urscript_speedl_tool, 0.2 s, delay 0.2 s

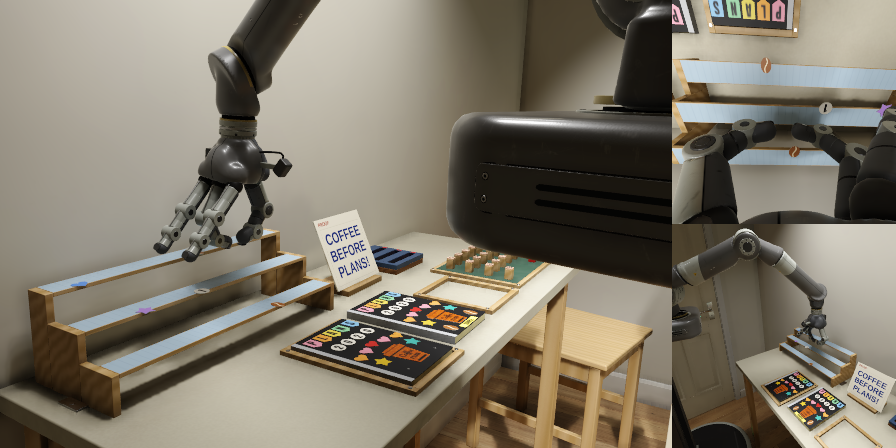R -163 243 982, -5 100 0, -56 -2 -83, 18, tips 0 -22 158, 30 125 157, 0 20 160, -30 125 157. Base. Camera 399, 0 21 98, 100 -2 0

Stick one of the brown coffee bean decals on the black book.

speedl(in_tool([-0.096, 0.030, 0.071, 0.00, 0.00, 0.00]), a=5)
rq_move(224)
set_thumb([0.000, 0.000, 0.000])
set_index([0.000, 0.000, 0.000])
set_middle([0.000, 0.000, 0.000])
set_ring([0.000, 0.000, 0.000])
set_base([0.000, 0.000, 0.00])
